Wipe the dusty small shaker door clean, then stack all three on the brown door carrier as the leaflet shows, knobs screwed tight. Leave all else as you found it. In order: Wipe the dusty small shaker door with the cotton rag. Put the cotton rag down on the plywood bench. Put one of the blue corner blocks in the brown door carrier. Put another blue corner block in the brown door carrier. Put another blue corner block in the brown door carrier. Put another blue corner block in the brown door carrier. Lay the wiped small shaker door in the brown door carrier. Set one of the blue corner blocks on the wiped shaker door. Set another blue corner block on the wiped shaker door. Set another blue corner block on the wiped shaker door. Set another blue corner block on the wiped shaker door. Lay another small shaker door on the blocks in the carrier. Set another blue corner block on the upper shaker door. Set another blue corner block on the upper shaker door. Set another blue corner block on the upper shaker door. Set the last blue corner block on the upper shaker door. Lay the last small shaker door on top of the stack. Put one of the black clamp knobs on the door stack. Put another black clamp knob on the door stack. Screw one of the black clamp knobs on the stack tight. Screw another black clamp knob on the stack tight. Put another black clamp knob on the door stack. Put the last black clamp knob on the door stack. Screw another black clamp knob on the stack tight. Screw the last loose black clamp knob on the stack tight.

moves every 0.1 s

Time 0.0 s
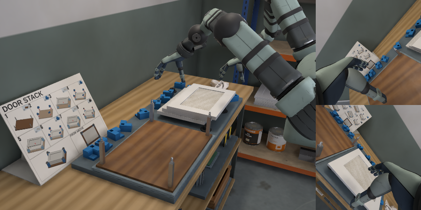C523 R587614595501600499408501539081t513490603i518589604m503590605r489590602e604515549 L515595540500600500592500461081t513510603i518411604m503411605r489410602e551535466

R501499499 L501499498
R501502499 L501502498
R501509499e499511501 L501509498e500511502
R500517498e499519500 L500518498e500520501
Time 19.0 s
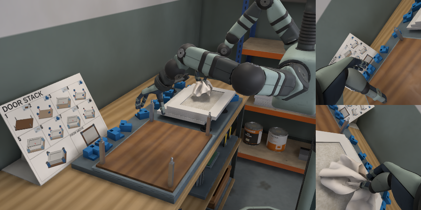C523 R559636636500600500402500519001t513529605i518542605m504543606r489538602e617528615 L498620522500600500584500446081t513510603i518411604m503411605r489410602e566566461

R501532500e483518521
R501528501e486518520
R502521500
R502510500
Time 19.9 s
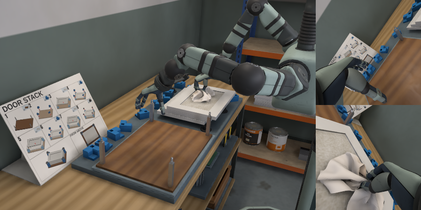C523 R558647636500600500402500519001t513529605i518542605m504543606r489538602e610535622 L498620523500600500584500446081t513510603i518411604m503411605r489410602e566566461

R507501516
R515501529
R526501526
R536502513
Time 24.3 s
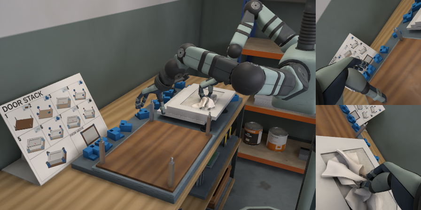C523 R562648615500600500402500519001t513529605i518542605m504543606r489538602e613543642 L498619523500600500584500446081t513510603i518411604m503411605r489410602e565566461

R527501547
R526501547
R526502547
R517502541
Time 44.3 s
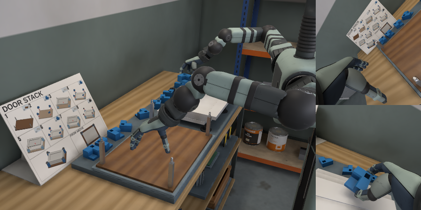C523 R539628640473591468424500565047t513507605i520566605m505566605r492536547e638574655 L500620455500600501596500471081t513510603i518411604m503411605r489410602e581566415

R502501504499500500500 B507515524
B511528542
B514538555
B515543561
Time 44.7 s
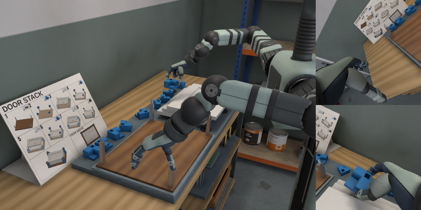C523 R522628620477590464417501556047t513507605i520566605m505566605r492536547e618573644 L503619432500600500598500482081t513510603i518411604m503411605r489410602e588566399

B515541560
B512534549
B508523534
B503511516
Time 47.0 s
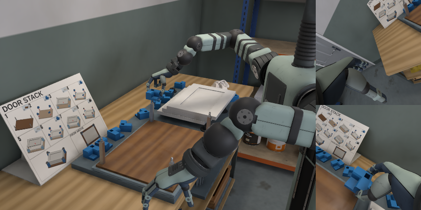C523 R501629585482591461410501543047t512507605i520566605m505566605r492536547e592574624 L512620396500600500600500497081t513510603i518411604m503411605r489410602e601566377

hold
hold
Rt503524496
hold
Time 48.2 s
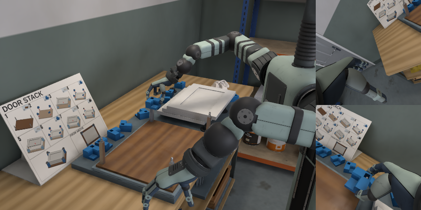C523 R501639584482591462410500543047t512507604i520566605m505566605r492536547e591577624 L512619396500600500600500497081t513510603i518411604m503411605r489410602e601566378

hold
hold
hold
R501513499t503525496
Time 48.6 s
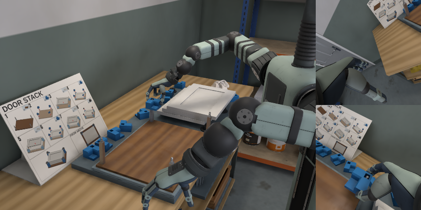C523 R501639584482591462410500543047t511507605i520566605m505566605r492536547e591577624 L512619396500600500600500497081t513510603i518411604m503411605r489410602e601566378

R500527499
R500536499
R500536499
R500531499
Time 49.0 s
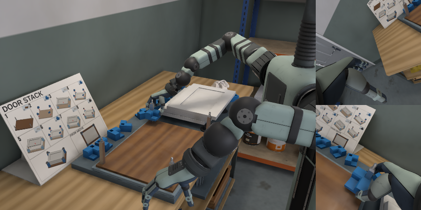C523 R501655584482591462410501543047t511507604i520566605m505566605r492536547e586577623 L512619396500600500600500497081t513510603i518411604m503411605r489410602e601566378

R500524499t503519498i499491498m500492498
R500513499t501506500i500497500m500497500
Rt499500500i500501500m500501500
Rt500499500
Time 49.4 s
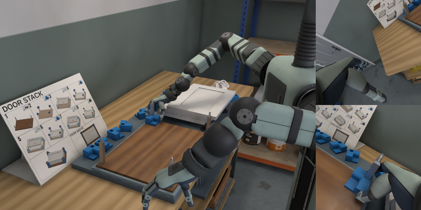C523 R500659584482591462410500543050t511504604i520566605m505567605r492536547e583577622 L512619396500600500600500497081t513510603i518411604m503411605r489410602e601566378

Ri500501500m500501500
Rt501500500i500501500m500501500
Rt501498500i500503500m500503500
Rt501495500i500509500m500509500r500499502
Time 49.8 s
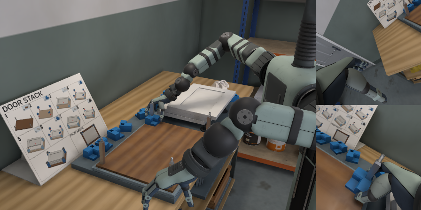C523 R500659584482591462410500543054t511503604i520569605m505569605r492536547e583577622 L512620396500600500600500497081t513510603i518411604m503411605r489410602e601566378

Rt501495500i500509500r500499504
Rt501498500m500506500r500499504
Rt501501500r500499505
Rt501503500r500499505
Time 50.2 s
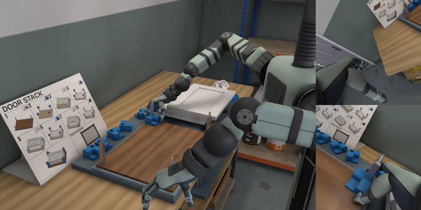C523 R500659584482591462410500543064t512500604i520577605m505576605r492534552e583577622 L512620396500600500600500497081t513510603i518411604m503411605r489410602e601566378

hold
hold
Rr500500501
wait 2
R501482499t500498500i500502500m500502500
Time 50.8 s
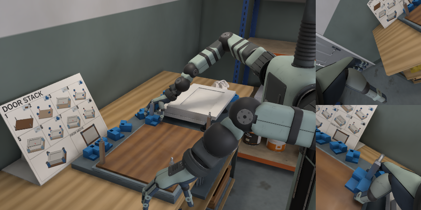C523 R501659584482591462410500543062t513502604i520577605m505576605r492534555e583577622 L512620396500600500600500497081t513510603i518411604m503411605r489410602e601566378

R499464498
R490453491499502501500m500502500
R478454482499504501500
R464471472499506501500
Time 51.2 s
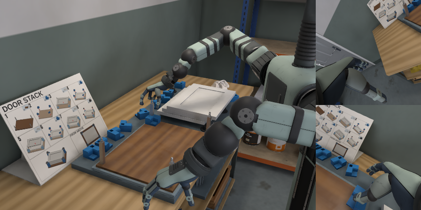C523 R494640578479590461411499546066t513500604i520578605m505578605r492534555e582570620 L512619396500600500600500497081t513510603i518411604m503411605r489410602e601566378

R455493465498508501500e441472461
R450507461498509501500e437488454
R451513461497509502500
R453515463497508503500
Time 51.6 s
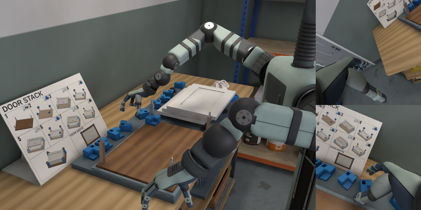C523 R473645561474588461418501557066t513500604i520578605m505579605r492534555e558563601 L512620396500600500600500497081t513510603i518411604m503411605r489410602e601566378

R456515465498508503500
R466516472498507502500
R478515482499504502500
R489510493500502501500
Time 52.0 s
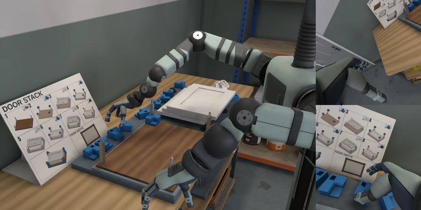C523 R460651550469587462423500564066t513500604i520578605m505579605r492534555e544569583 L512620396500600501600500497081t513510603i518411604m503411605r489410602e601567377

R497503500500501501500
hold
hold
hold
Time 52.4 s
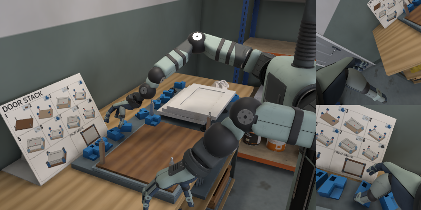C523 R459652550468587462423500564066t513500604i520578605m505579605r492534555e543570582 L512619396500600500600500497081t513510603i518411604m503411605r489410602e602567377

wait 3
R501500501
hold
R501500501
hold
hold
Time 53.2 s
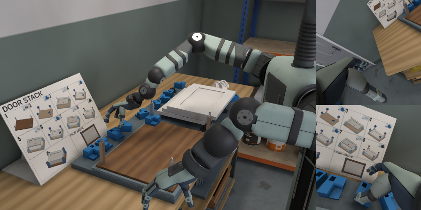C523 R459652550468587462423500564066t513500604i520578605m505579605r492534555e543570582 L512620396500600501600500497081t513510603i518411604m503411605r489410602e601567377

R502508502
R502517503
R502522502
R501521502
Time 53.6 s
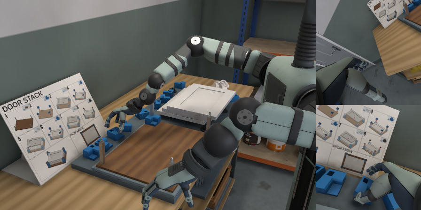C523 R459658551468587462423500564066t513500604i520578605m505579605r492534555e542574581 L512620396500600501600500497081t513510603i518411604m503411605r489410602e601567377

R501518501
R502513500
R502507500
hold
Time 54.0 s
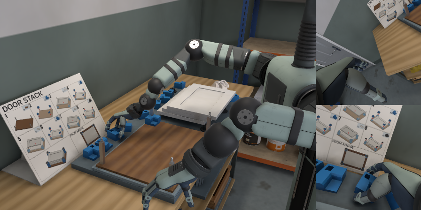C523 R459663551468587462423499564066t513500604i520578605m505579605r492534555e541577580 L512620396500600501600500497081t513510603i518411604m503411605r489410602e601566377

hold
Rt500503500i500499500m500498500
Rt500506500i500495500m500495500
Rt500506500m500495500
Rt500506500i500495500m500495500
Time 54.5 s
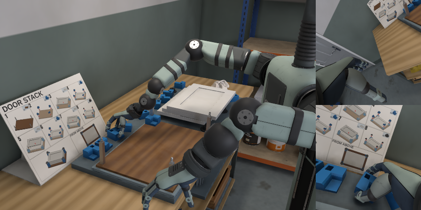C523 R459664551468587462423499564056t513505604i520574605m505574605r492534555e541577580 L512620396500600501600500497081t513510603i518411604m503411605r489410602e601566377

Rt500505500i500495500m500495500
Rt500505500i500495500m500495500
Rt500501500i500495500m500495500
Ri501500500m500499500
Rt500510500i500496500m500496500r500500499
Rt501519498i499492500m500493499r500500498
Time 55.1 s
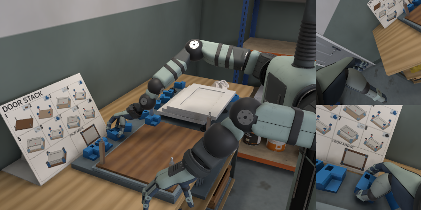C523 R459664551468587462423499564049t513509605i520570605m505570605r492534555e541577580 L512620396500600501600500497081t513510603i518411604m503411605r489410602e601566377

Rt502525496i499489499m500489498r500500497
hold
R501501501t501524495i499488498m500488497r500500498
R501492501r500500498
R501481501r500500498
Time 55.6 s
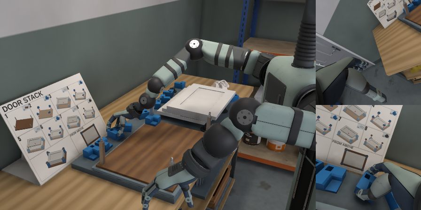C523 R459662551468587462423500564047t513510604i520569605m506569605r491534551e541577580 L512620396500600501600500497081t513510603i518411604m503411605r489410602e601567377

R501476500r500500498
R502478500
R502486500t502524496r500501498
R501494501
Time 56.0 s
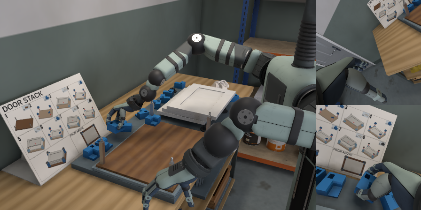C523 R460654551468587462423500564047t512510604i520569605m506569605r491534550e543571582 L512619396500600501600500497081t513510603i518411604m503411605r489410602e602567377

hold
Rr500501498
hold
hold
R501489486500498500500
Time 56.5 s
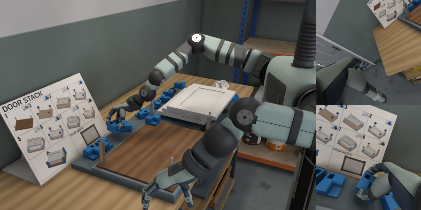C523 R459654551468587462423500564047t512510605i520569605m506569605r491535547e543571582 L512620396500600501600500497081t513510603i518411604m503411605r489410602e601567377

R500479471500496500500
R499470458500494500500
R499466452500494500500e495486477
R499464449500494500500
